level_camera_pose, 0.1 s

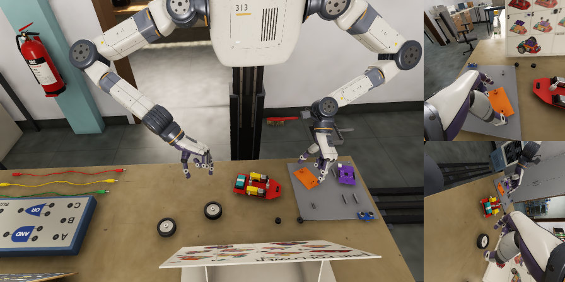R -85 663 534, 4 88 -48, 98 5 18, 39, tips 15 10 124, 15 84 126, 6 44 74, -10 40 66, -21 39 59. L 299 729 578, -43 88 -20, -42 0 91, 59, tips 15 4 125, 15 -98 125, 6 -44 74, -10 -40 66, -22 -39 60. Base. Camera 771, -5 70 72, 100 7 0
R479666384504588452598505518039t500500500i500500500m500500500r500500500l500500500 L575682394457588480458500591059t500500500i500500500m500500500r500500500l500500500 B500500500

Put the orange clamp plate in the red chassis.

R478666383503588452599505515039i500501500r500500499l499500499
